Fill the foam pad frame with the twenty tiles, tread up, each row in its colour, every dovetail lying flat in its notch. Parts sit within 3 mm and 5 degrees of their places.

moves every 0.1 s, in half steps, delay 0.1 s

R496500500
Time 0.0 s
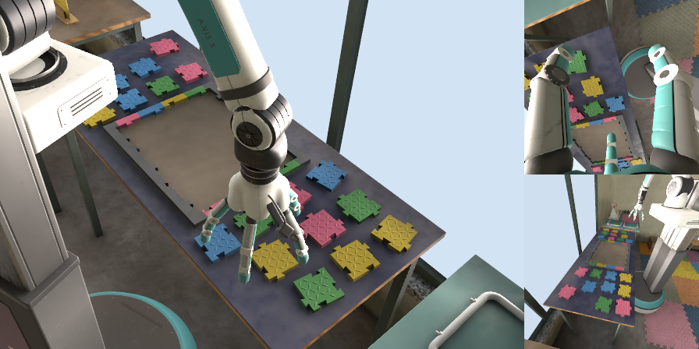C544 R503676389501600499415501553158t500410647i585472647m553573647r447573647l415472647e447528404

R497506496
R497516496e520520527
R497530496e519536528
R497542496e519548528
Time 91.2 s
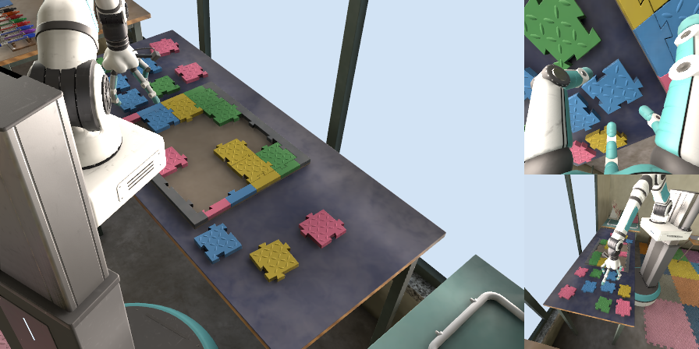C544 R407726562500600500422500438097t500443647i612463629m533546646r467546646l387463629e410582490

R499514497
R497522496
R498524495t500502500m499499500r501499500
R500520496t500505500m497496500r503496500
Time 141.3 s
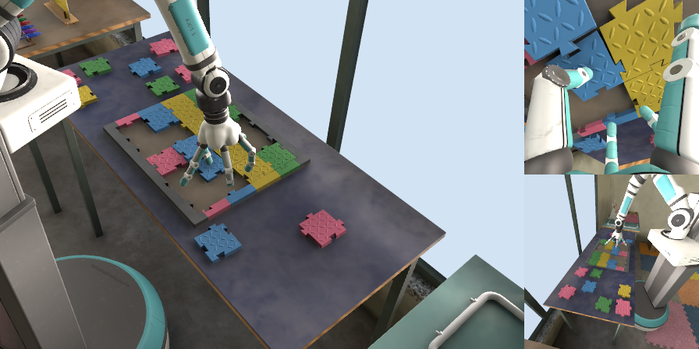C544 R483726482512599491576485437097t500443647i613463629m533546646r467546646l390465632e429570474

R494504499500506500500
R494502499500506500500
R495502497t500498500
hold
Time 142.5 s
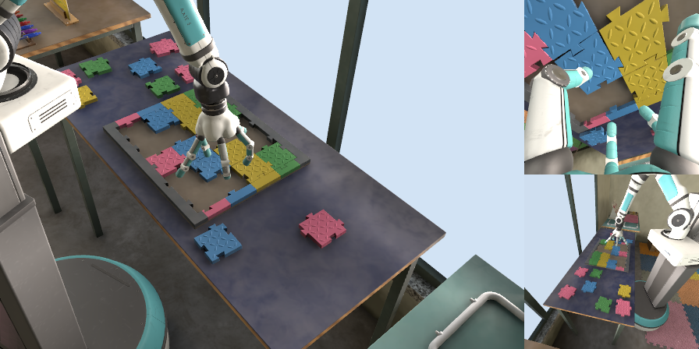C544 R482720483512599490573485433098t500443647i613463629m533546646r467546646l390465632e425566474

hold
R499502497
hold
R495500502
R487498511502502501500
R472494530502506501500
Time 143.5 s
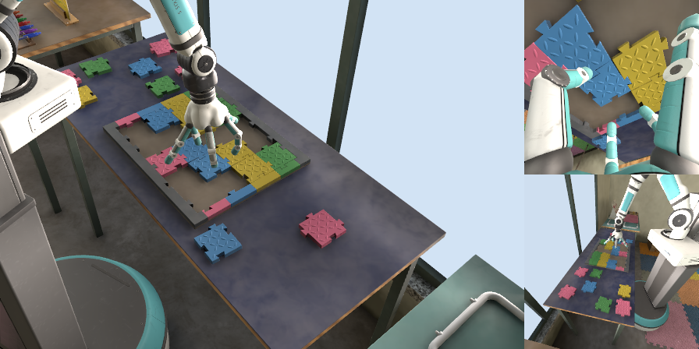C544 R473718494511599491569486429098t500443647i613463629m533546646r467546646l390465632e420563480

R450502553504508500500
R471502527504506502500
R488500509
R498504499
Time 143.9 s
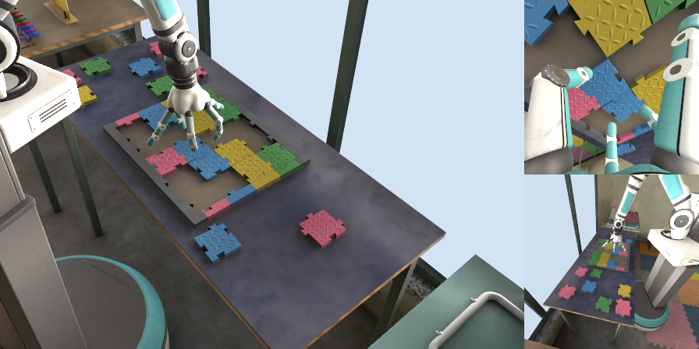C544 R462718507510599492563487424098t500443647i613463629m533546646r467546646l390465632e415561487

R500506496
hold
R502502496
hold
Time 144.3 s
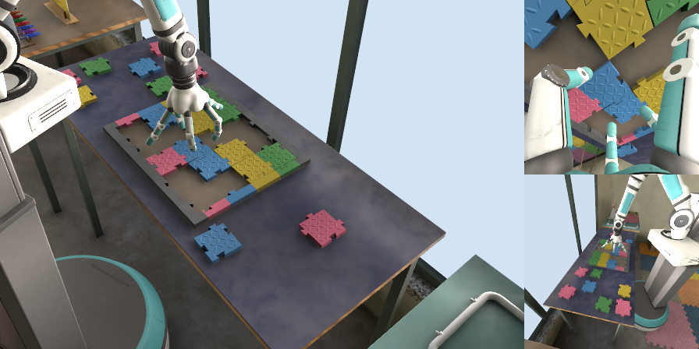C544 R462719507509599492563488423098t500443647i613463629m533546646r467546646l390465632e415561487

hold
hold
R499508493504500505500
R502516492508500511500
R505526491508500514500
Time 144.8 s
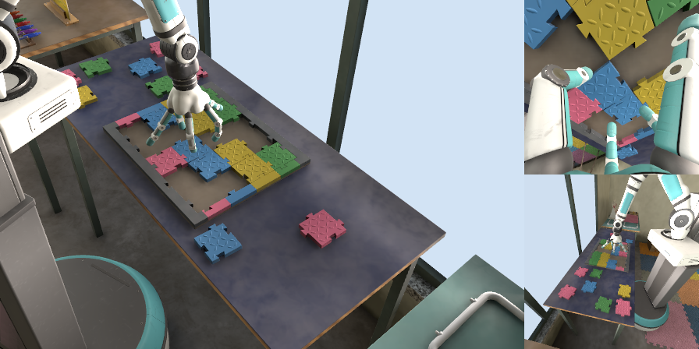C544 R462720507507600494563491423098t500443647i613463629m533546646r467546646l390465632e416562487

R502536492508500514500
R501540494507498508500
R498538495t500502500m499498500r501499500l497499497
R499526497502500501500t500505500m497496500r503496500
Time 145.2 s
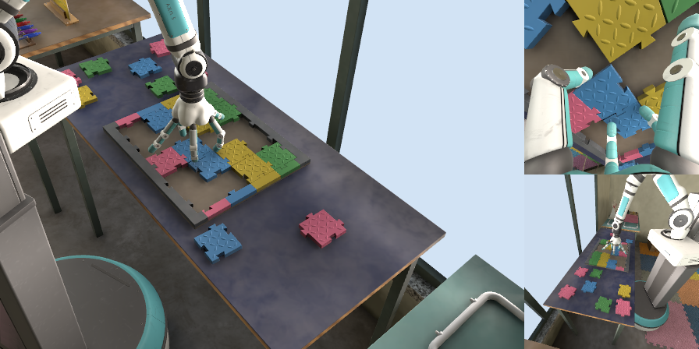C544 R463727506500600499564499423098t500443647i613463629m533546646r467546646l390465632e423567486

R495518497t500505500m497496501
Rt500505500m497496501r503496501
Rt500505500m497496501r503496501
Rt500499500
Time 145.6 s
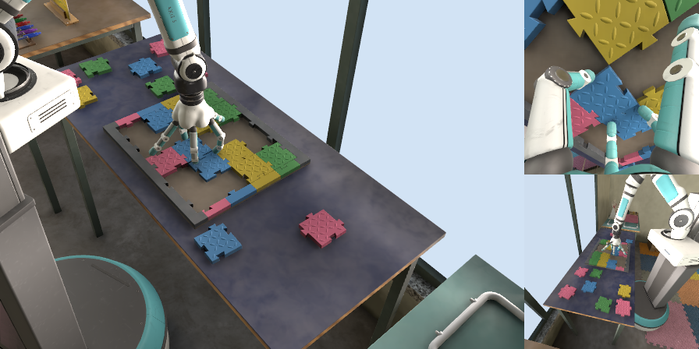C544 R463729506501600498564498423092t500448647i613463629m532544646r468544646l390464632e424569487

Rt500499500
hold
R496508495
R496490495m497496501r503496500
R496470495t500501500m499499501r501499500
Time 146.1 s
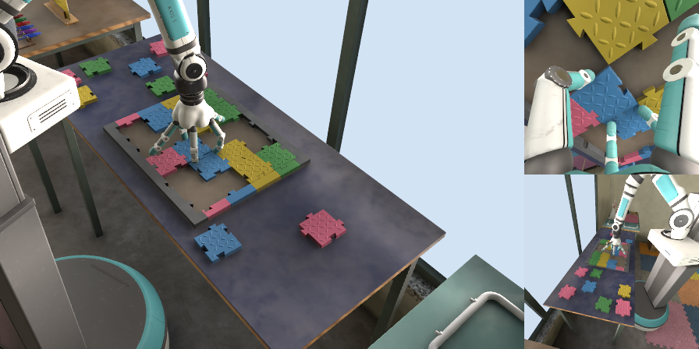C544 R463729506501600498564498423091t500447647i613463629m532544646r468544647l390464632e424569487

R499454497t500504500i499501501m499499500r501499500l499499499
R497452496i497501502l500499500
R497482496503500499500t500502500i500500499m498498500r502498500l497499497
R496514498t500502500i501500499l498500498
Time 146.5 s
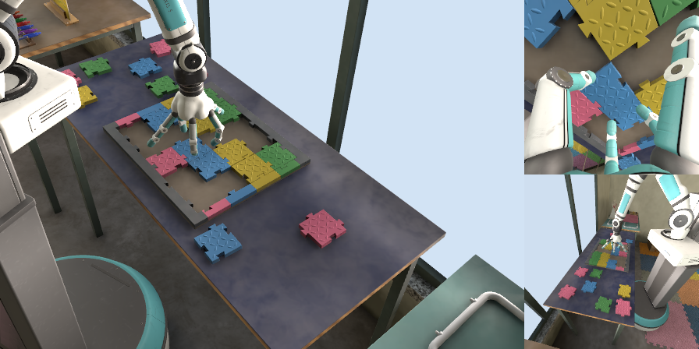C544 R462720506500600499564499423085t500450647i611464631m530541647r470541647l390464632e419563484

R496530498t500502500i499500501m498498500r502498500l499500499
R499526497502500501500t500501500i501500499m500499500r500499500l498499498
R497520496r500499500l496499496
R497512496
